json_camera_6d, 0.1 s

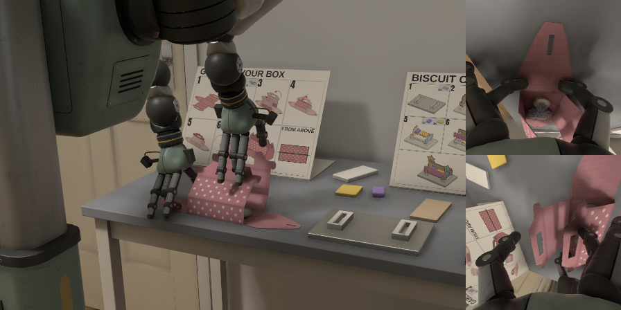R 45 -2 1370, 27 76 59, -48 64 -61, 96, tips 0 -48 145, 23 102 129, 0 66 147, -23 102 129. L -109 117 1431, 22 96 16, 52 -26 81, 44, tips 0 32 129, 23 -103 128, 0 -30 130, -23 -103 129. Base. Camera 1261, -4 -96 -27
{"right": {"position": [0.045, -0.002, 1.370], "rotation": [0.836, 0.114, -0.537, -0.476, 0.638, -0.606], "gripper": 0.096, "thumb": [0.000, -0.048, 0.145], "index": [0.023, 0.102, 0.129], "middle": [0.000, 0.066, 0.147], "ring": [-0.023, 0.102, 0.129]}, "left": {"position": [-0.109, 0.117, 1.431], "rotation": [-0.823, 0.100, 0.559, 0.522, -0.256, 0.814], "gripper": 0.044, "thumb": [0.000, 0.032, 0.129], "index": [0.023, -0.103, 0.128], "middle": [0.000, -0.030, 0.130], "ring": [-0.023, -0.103, 0.129]}, "base": [0.000, 0.000, 0.000]}

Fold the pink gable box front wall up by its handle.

{"right": {"position": [0.049, 0.005, 1.378], "rotation": [0.836, 0.113, -0.536, -0.520, 0.470, -0.713], "gripper": 0.096, "thumb": [0.000, -0.051, 0.145], "index": [0.023, 0.103, 0.130], "middle": [0.000, 0.062, 0.148], "ring": [-0.023, 0.102, 0.129]}, "left": {"position": [-0.110, 0.124, 1.432], "rotation": [-0.823, 0.099, 0.559, 0.522, -0.256, 0.814], "gripper": 0.052, "thumb": [0.000, 0.034, 0.131], "index": [0.023, -0.102, 0.129], "middle": [0.000, -0.035, 0.134], "ring": [-0.023, -0.102, 0.129]}, "base": [0.000, 0.000, 0.000]}
